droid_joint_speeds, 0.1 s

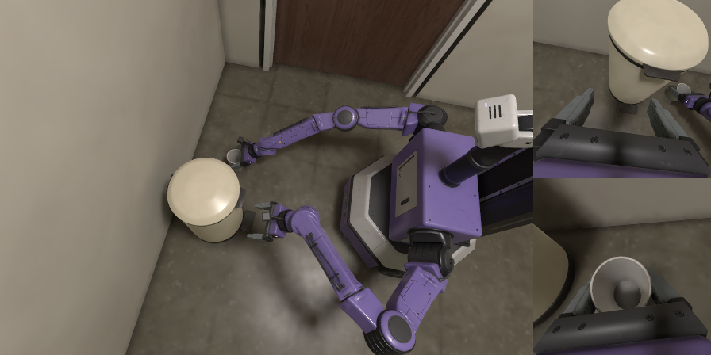R joints 77 6 62 33 66 23 40, 786 -118 76, 73 13 -67, 17 -98 0, 79. L joints 130 53 54 114 51 64 50, 603 218 349, 70 -2 -71, -2 -100 0, 94. Torso joints 23. Camera 553 448 1311, 5 -38 -92, -98 -20 3

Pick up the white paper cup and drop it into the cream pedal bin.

[0.00, 0.00, -0.01, 0.00, 0.01, 0.00, 0.00, 0.19, -0.11, 0.00, -0.05, 0.03, -0.16, -0.08, 0.16, 0.00, 0.063]
